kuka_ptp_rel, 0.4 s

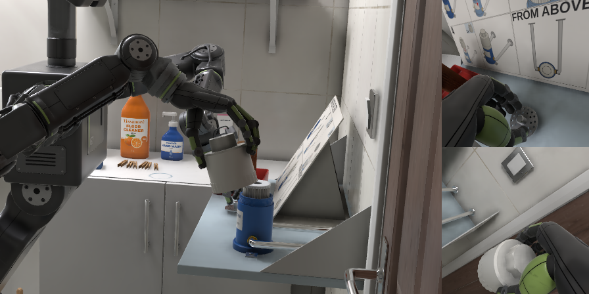R joints 142 94 -108 129 -101 73 -160, 406 -372 250, 32 -13 -94, 93 25 28, 70, tips 16 6 125, 21 92 125, 4 91 125, -13 85 122, -27 86 109. L joints 106 25 -116 124 64 -92 149, 425 111 37, 10 -10 -99, -71 -71 0, 27, tips 15 -26 124, 21 -67 125, 4 -69 126, -13 -69 122, -27 -71 109. Torso joints 449. Base. Camera 439 -1524 498, -3 98 -20, 100 4 5

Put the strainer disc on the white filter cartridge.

R: PTP_REL {A1 0.05, A2 -0.06, A3 0.05, A4 -0.02, A5 0.06, A6 0.07, A7 0.02}
R: GRIP(55.3)
L: PTP_REL {A1 -0.19, A2 -0.47, A3 -1.54, A4 -0.05, A5 -0.83, A6 1.02, A7 1.03}
L: GRIP(28.3)
